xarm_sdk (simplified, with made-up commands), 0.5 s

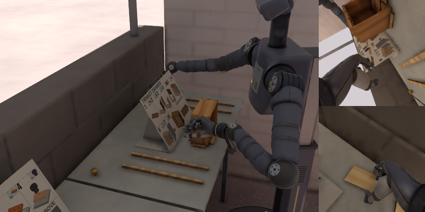R 585 -526 45, 2 25 -97, 99 -13 -2, 40, tips 15 8 117, 15 84 117, 6 43 74, -10 40 66, -21 39 60. L 423 90 167, 97 0 -25, 0 100 0, 30, tips 16 -24 125, 24 -69 126, 6 -69 125, -10 -40 66, -21 -39 59. Base. Camera 501 1383 946, 3 -89 -45, -100 -2 -3
right.set_servo_cartesian([585.0, -525.7, 45.1, -179.1, -14.3, 82.3])
right.set_gripper_position(357)
right.move_thumb(15.3, 8.3, 117.5)
right.move_index(15.1, 84.1, 117.0)
right.move_middle(5.9, 43.1, 74.2)
right.move_ring(-9.7, 40.0, 65.8)
right.move_little(-21.3, 38.8, 59.7)
left.set_servo_cartesian([423.1, 90.2, 167.0, 179.9, 75.8, 179.7])
left.set_gripper_position(262)
left.move_thumb(15.6, -24.4, 124.9)
left.move_index(23.6, -68.9, 125.6)
left.move_middle(6.3, -69.3, 125.1)
left.move_ring(-10.0, -40.3, 65.6)
left.move_little(-21.0, -39.1, 59.3)
base.move(0.0, 0.0, 0.0)

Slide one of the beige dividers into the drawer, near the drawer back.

right.set_servo_cartesian([595.9, -529.3, 42.4, -179.8, -10.8, 83.5])
right.set_gripper_position(345)
right.move_thumb(15.3, 10.0, 114.7)
right.move_index(15.2, 83.8, 115.2)
right.move_middle(5.9, 44.1, 74.2)
right.move_ring(-9.7, 40.0, 66.8)
right.move_little(-21.3, 39.8, 59.7)
left.set_servo_cartesian([422.6, 90.1, 167.2, 180.0, 75.8, 179.8])
left.move_thumb(15.5, -24.6, 124.9)
left.move_index(23.6, -69.2, 125.8)
left.move_middle(6.5, -69.6, 125.2)
left.move_ring(-10.0, -40.3, 65.8)
left.move_little(-21.0, -39.2, 59.1)
base.move(-0.1, 0.0, 0.0)
